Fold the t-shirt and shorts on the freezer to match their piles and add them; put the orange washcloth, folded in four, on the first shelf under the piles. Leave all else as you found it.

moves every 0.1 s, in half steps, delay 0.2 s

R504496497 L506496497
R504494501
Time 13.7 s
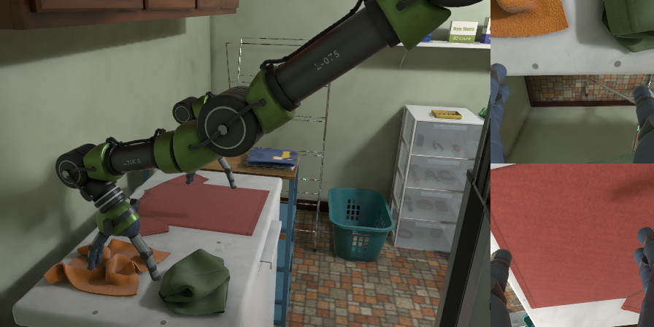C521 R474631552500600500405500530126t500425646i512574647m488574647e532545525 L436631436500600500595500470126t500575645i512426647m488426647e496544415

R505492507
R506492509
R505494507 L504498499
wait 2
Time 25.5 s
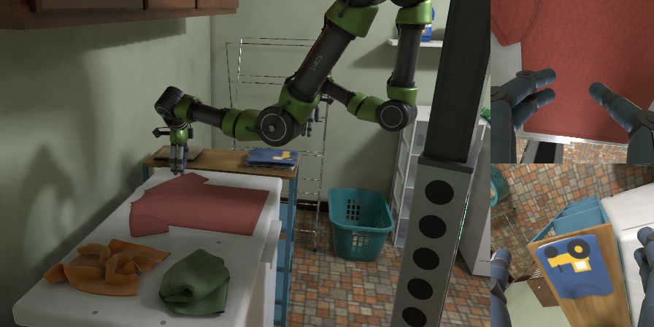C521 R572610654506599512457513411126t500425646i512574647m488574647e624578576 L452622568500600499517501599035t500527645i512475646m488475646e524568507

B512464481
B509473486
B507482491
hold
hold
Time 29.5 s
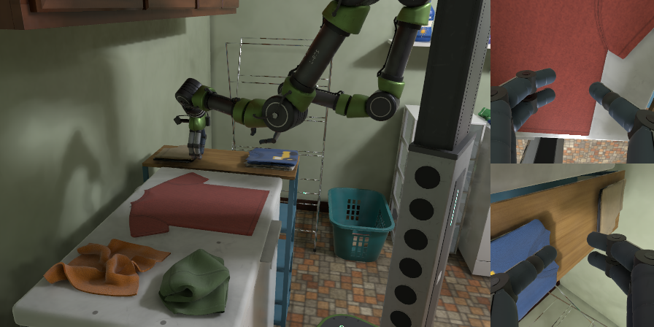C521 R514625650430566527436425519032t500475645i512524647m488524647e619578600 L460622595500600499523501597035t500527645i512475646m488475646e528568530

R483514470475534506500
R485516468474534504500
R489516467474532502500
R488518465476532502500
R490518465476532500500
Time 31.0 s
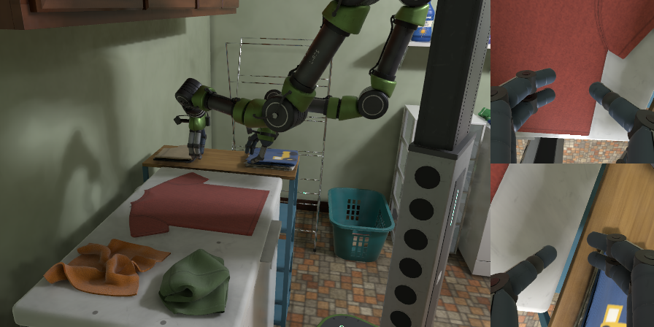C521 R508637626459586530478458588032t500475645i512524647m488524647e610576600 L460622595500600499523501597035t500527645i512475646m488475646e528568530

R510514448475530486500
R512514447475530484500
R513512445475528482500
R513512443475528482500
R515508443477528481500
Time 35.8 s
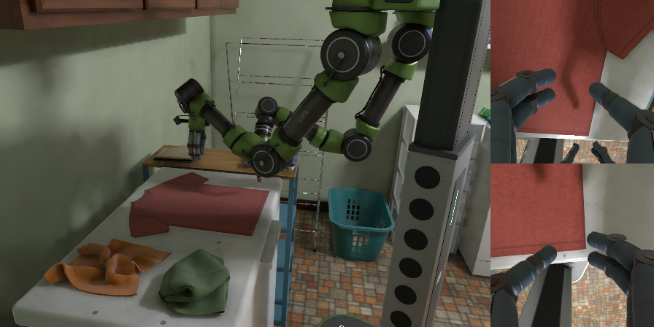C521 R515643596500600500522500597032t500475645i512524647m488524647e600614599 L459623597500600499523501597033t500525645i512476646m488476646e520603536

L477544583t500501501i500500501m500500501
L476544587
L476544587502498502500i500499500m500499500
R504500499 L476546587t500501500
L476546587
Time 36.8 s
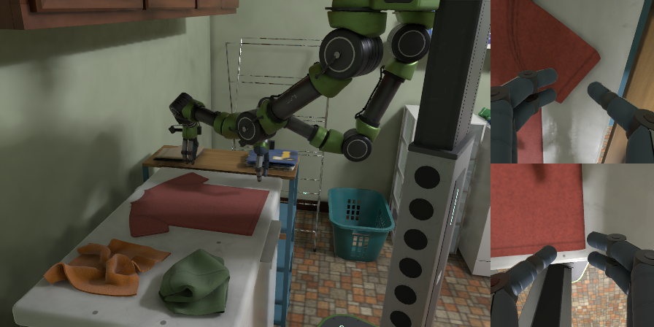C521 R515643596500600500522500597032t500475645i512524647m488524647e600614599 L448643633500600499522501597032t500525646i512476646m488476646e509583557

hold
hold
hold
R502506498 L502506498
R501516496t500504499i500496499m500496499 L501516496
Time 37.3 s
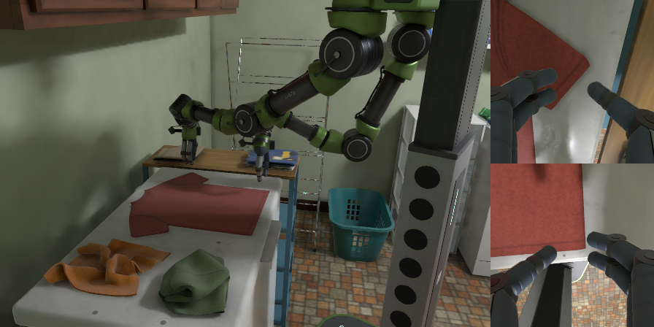C521 R516643596500600500522500597032t500475645i512524647m488524647e601614599 L448643634500600500522500597032t500525646i512476646m488476646e508581558

R503528493t500502500i500498500m500498500 L501528494500498498500
R503536491t500506499i500495499m500495499 L499536492
R505540491t500499500i500501500m500501500 L498540490
R504542489t500499500i500501500m500501500 L498542490
R505536491t500498501 L499536492
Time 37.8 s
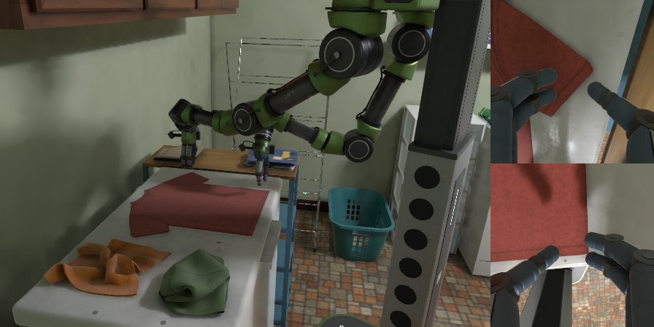C521 R516650595500600500522500597026t500478645i512521646m488521646e602615599 L447650633501600500521500598032t500525646i512476646m488476646e507579558

R503528493500498502500 L499526494
R503514495 L501514496
R502506498
R502500500500500500500 L504498497
R502500500
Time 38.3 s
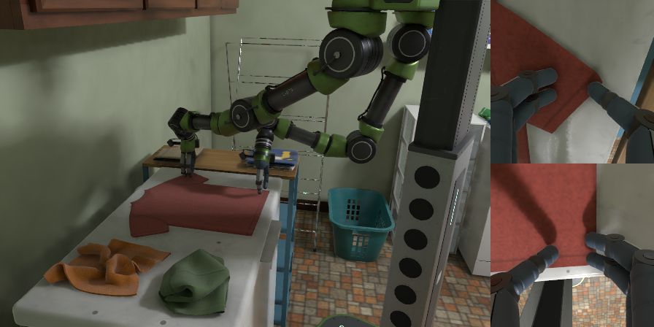C521 R516655594500600500521500598028t500477646i512522646m488522646e604616598 L446655632501600500522500598032t500525646i512476646m488476646e505577559

hold
hold
R502500500 L504500497
R502504500 L504502497
R502506500 L504504497
R502506500 L504506497
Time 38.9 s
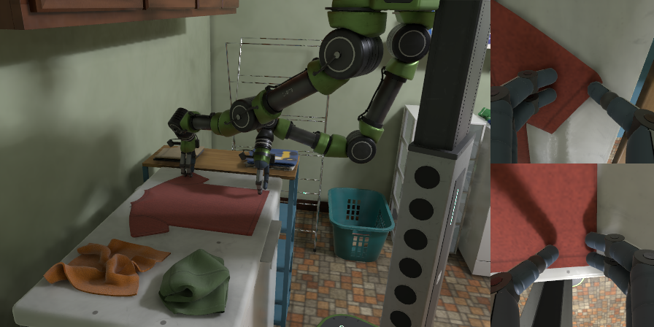C521 R516655594500600500522500598028t500477646i512522646m488522646e604616598 L446655632501600500522500598032t500525646i512476646m488476646e505577559

R502506500 L504506497
R502506500 L504504497
R502506500 L504504497
R502506500
R502506500 Lt500501500
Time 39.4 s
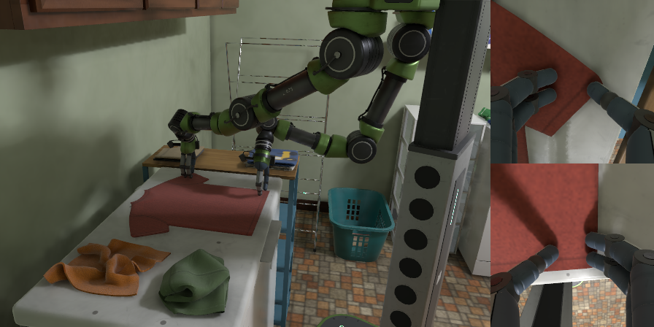C521 R516656594500600500522500598028t500477645i512522646m488522646e604616598 L446656632501600500521500598031t500525645i512476646m488476646e504575560

hold
Li500500501m500500501
Ri500500501m500500501
hold
Rt500499501
hold
Rt500503500i500496500m500496500 Lt500497500i500505500m500505500
R502506498t500505500i500495500m500495500 L503504495t500496501m500506500
R501504496t500505500i500495500m500495500 L503504493i500505500
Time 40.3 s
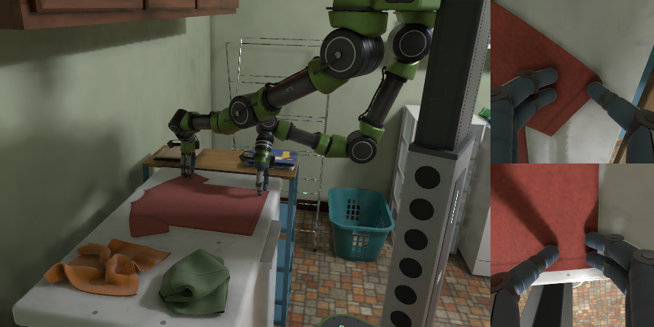C521 R516656594500600500522500598027t500477646i512522647m488522647e604616598 L446656632500600500521500598031t500525645i512476647m488476647e504575560

R501504494t500505500i500495500m500495500 L505504491t500495500i500505500m500506500
Rt500505500i500495500m500495500 L504506489t500494500i500505500m500506500
R501504494t500505500i500495500m500495500 L504504489t500494500i500505500m500506500
R501504494t500504500i500495500m500495500 L502504489t500495500i500505500m500506500
R501504494t500504500i500495500m500495500 L502506489t500495500i500505500m500506500
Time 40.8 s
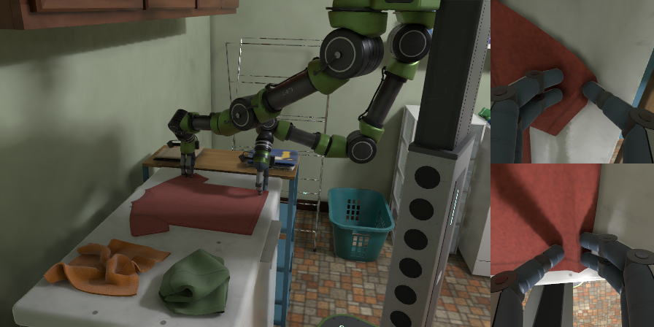C521 R516656593500600500522500598013t500484645i512514647m488514647e604616598 L446656631500600500521500598017t500518646i512484647m488485647e505577559

R501504494t500504500i500495500m500495500 L502506489t500495500i500505500m500506500
Rt500504500i500495500m500495500 Lt500495500i500505500m500506500
R501504494t500504500i500495500m500495500 L505504491t500495500i500505500m500506500
Rt500504500i500495500m500495500 Lt500495500i500505500m500506500
R502506498t500505500i500495500m500495500 L503506493t500495500i500505500m500506500
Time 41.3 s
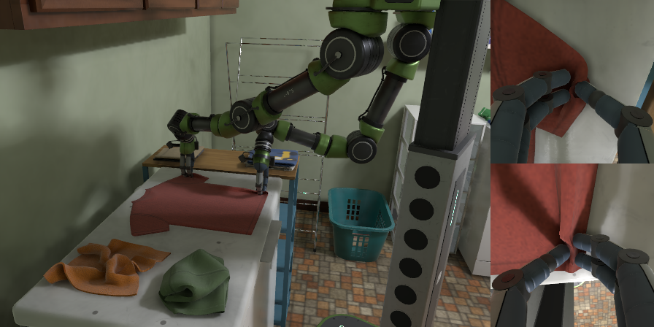C521 R516656592500600500522500598001t500490645i512508647m488508647e604616598 L446656630500600500521500598002t500510645i512491647m488492647e505578558

Rt500501500i500494500m500499500 L503506495t500495500i500505500m500506500
R502506498t500502499i500497499m500497499 Lt500499500i500505500m500502499
R502506498t500512494i500490495m500489495 Lt500497499i500502499m500504498
Rt500522488i500483491m500482491 L504506497t500487494i500509496m500511495
R502504500t500528484i500478488m500477488 Lt500478488i500516491m500519491
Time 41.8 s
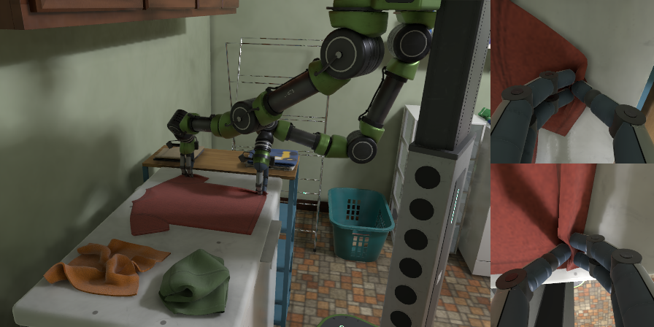C521 R515656591500600500522500598000t500490646i512506647m488507647e604616598 L446656630500600500521500598000t500508646i512495647m488495648e505578558

Lt500472483i500521488m500524487
hold
Lt500474484
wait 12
R502500498502500500500 L505496493502500500500
R501498496504500499500 L504486489504500499500
R501494494506500499500 L501474482506502499500
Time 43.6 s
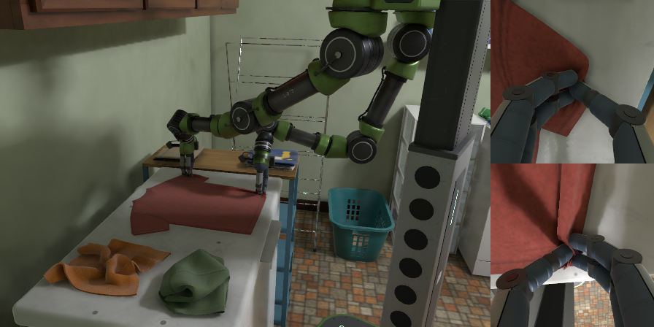C521 R515656591500600500522500598000t500492645i512505647m488505647e604616598 L446656629500600500521500598000t500506645i512496646m488497647e505579557

R501490492508500499500 L498460478508502501500
R500486490510500498500 L498454474510502500500
R500484490510502496500 L497454470510500498500
R500484488510500496500 L497458468510500496500
R500486490510500498500 L495460466510500496500
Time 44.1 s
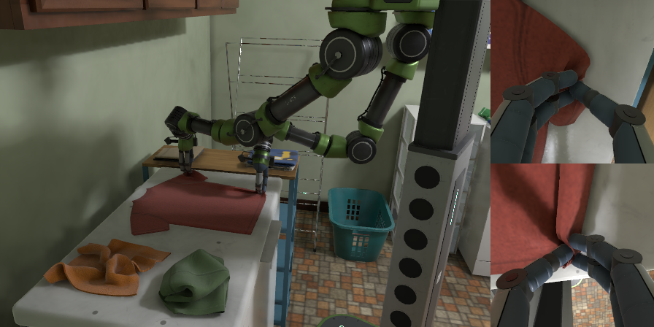C521 R515654590501600506522494597000t500492645i512505647m488505647e603615596 L445649625501600506522494597000t500506645i512496646m488497647e509588550

R498488490508500499500 L494462464508500499500
R498488488508500499500 L494464464508500499500
R500488486508500499500 L494466462508500499500
R500488486510500498500 L494470461510500496500
R500490486510500498500 L493472457510500496500
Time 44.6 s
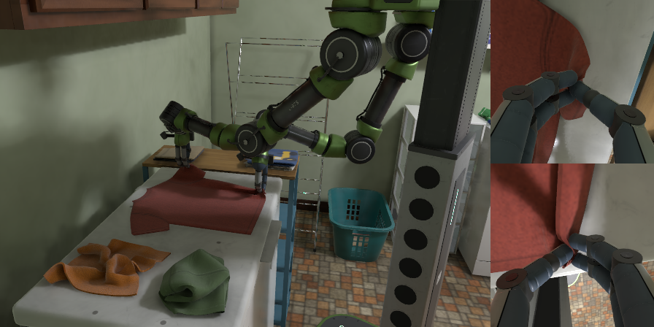C521 R515652588503599513522487597000t500492645i512505647m488505647e601615595 L443641618502599513522487597000t500506645i512496646m488497647e510593544

R498490486510500498500 L493474455510500496500
R500492486510500496500 L493476455508500499500
R500490486510500496500 L491478455508500499500
R500492486508500499500 L490482453508500499500
R500494486508500499500 L492486453510500496500
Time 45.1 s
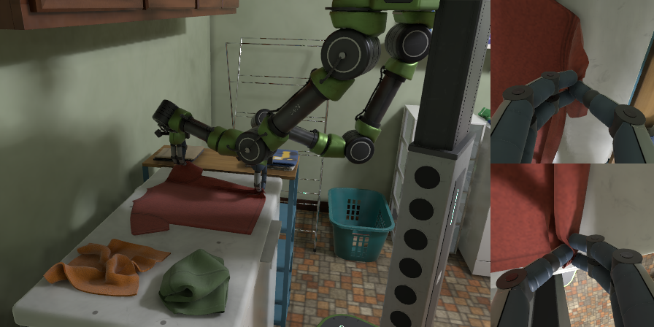C521 R514650585505598521522479595000t500492645i512505647m488505647e599614593 L441635607504598521522479595000t500506645i512496646m488497647e510596538

R500496486508500499500 L494490461
R500496490 L497492470506500499500
L499496482
hold
hold
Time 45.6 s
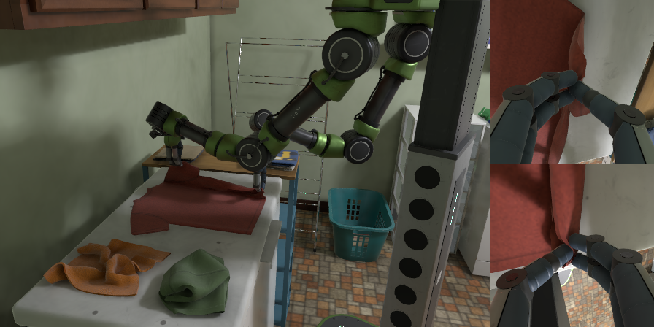C521 R514649582506597525521475594000t500492645i512505647m488505647e597613591 L440633600505597525521474594000t500506645i512496646m488497647e510598533

hold
R502498500
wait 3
R502498498502500500500 L499496492502500500500
R501496494506500499500 L497496480504500497500
R498496490508500499500 L491496467508500497500
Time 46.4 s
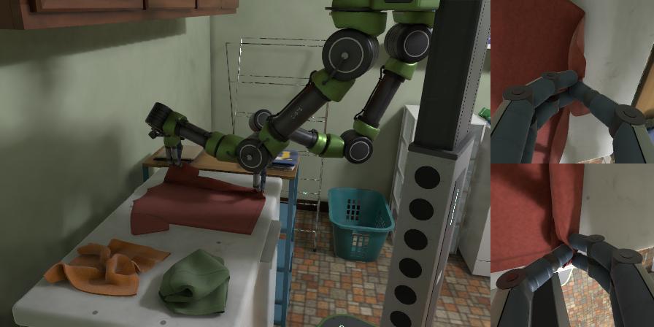C521 R513649582506597525521475594000t500492645i512505647m488505647e597613591 L440633600505597525521474594000t500506645i512496646m488497647e510598532

R498494486510500498500 L489498455508500497500
R499496484510500498500 L488502451510500498500
R499498484512500498500 L490506449510500498500
R499500484510500498500 L492514451510500498500
R499502484510500498500 L492518451510500496500
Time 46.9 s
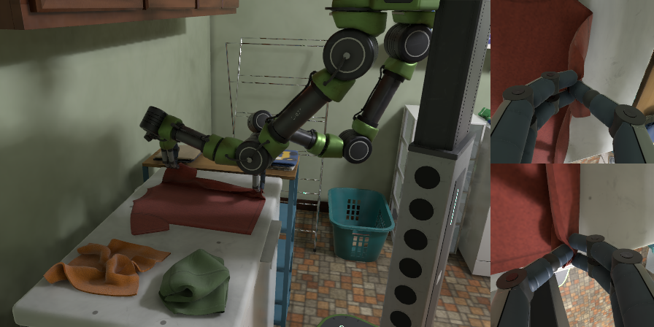C521 R513648580507595531521468592000t500492645i512505647m488505647e595612589 L437633592507595531521469593000t500506645i512496646m488497647e509599527

R500504486510500498500 L492522453510500496500
R500504486510500498500 L493524455510500498500
R498506486510500498500 L493528457510500498500
R500506486510500498500 L493532459510500498500
R500508488512500498500 L494536462510500498500
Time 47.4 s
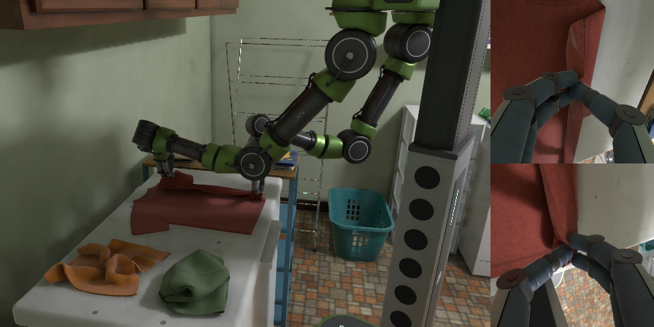C521 R512649577509592538521461590000t500492645i512505647m488505647e593611587 L435638582509592538520461590000t500506645i512496646m488497647e510601521

R500508490512500498500 L496540464510500498500
R500510490512500498500 L497542470512500498500
R501510492510498498500 L497542472512500496500
R501510494508500499500 L496536478
R501508496506500499500 L497528484506500499500
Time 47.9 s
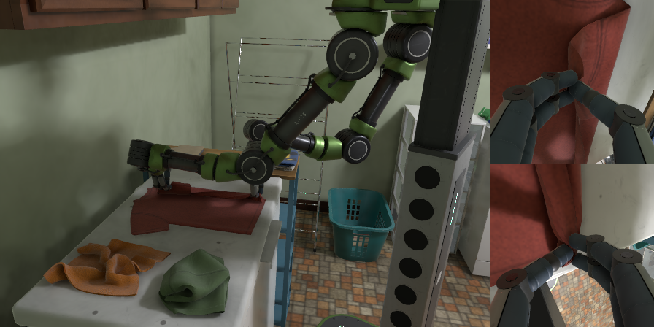C521 R511651574510588546520453586000t500492645i512505647m488505647e592610584 L433647574510588545520453586000t500506645i512496646m488497647e509601517

R502504498504500499500 L501514492
hold
hold
hold
hold
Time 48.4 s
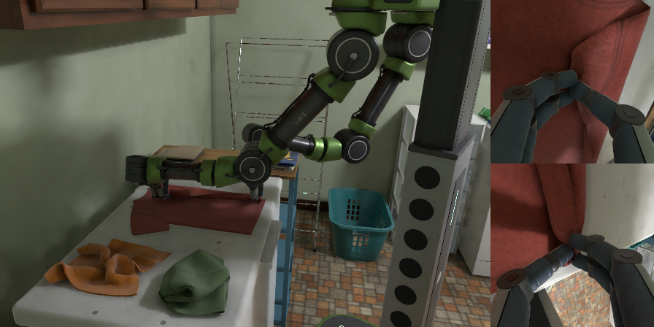C521 R511652574511586549519450584000t500492645i512505647m488505647e591610583 L432651571511587549519450585000t500505645i512496646m488497647e508601516

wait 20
R504496499t500525485i500480489m500480489 Lt500476485i500519490m500522488
Rt500515491i500489493m500489493 L502494502t500487491i500509494m500511493
R502494500t500497498i500506498m500506498 Lt500506498i500491499m500492498
R502494500t500486500i500516500m500516500 L502492500t500518500i500482500m500480500
R502492500t500483502i500517501m500517501 L504492499t500521502i500479501m500479500
R502492502t500486502i500514501m500514501 L504490499i500484501m500483501
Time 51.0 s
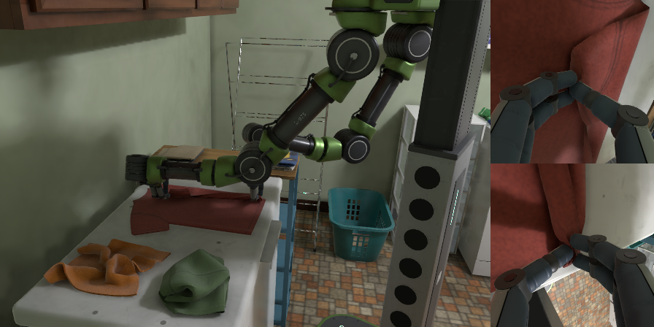C521 R511652573511586549519450584011t500486644i512513646m488513646e591610583 L432651571511587548519450585011t500515644i512487645m488486646e508600516

R502492502t500494501i500506501m500506501 Lt500507501i500492501m500493500
R502492502t500499500i500502500m500501500 L502492502t500501500i500498500
hold
Ri500499500
hold
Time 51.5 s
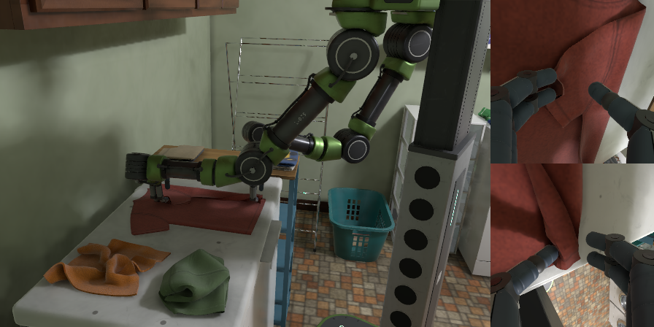C521 R511650574511586549519450584029t500476646i512523647m488522647e591610583 L432650571511587549519450585033t500526645i512476646m488476646e508601516

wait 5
R501498494496500501500 L503496493496500501500
R499496484492500501500 L499494484492500501500
R497496472484500503500 L497494472487500504500
R497496466481500505500 L496494462483500505500
R496494462477500506500 L495494458479500505500
